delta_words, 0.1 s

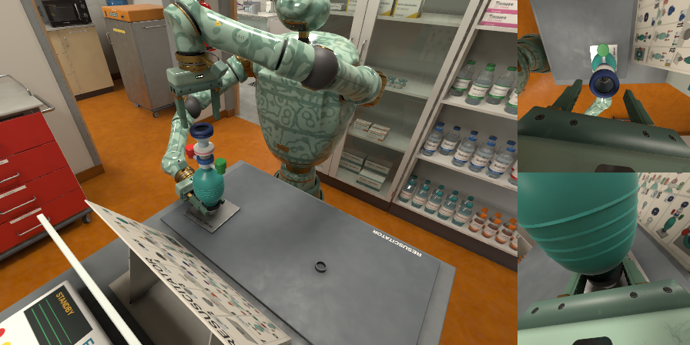R -133 576 582, 71 30 -64, -67 0 -74, 56. L -138 283 588, 0 100 0, -81 0 -59, 75. Base. Camera 625, 1 61 79, 100 -2 0

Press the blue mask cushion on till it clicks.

R down 2 tipaway 0 close 9 L down 8 cw 1 B500500500
